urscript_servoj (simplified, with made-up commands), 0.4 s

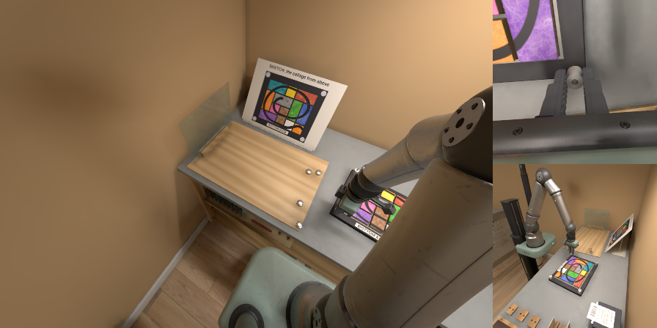R joints -21 20 -18 137 14 25 86, 381 31 51, 0 0 -100, -100 9 0, 16. Torso joints 509. Base. Camera -6 188 690, 49 30 -82, 53 -85 0
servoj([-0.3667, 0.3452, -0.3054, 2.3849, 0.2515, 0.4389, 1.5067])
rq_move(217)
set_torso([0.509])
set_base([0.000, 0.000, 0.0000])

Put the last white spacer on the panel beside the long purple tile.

servoj([-0.3430, 0.3820, -0.2801, 2.3880, 0.2817, 0.3984, 1.4781])
rq_move(255)
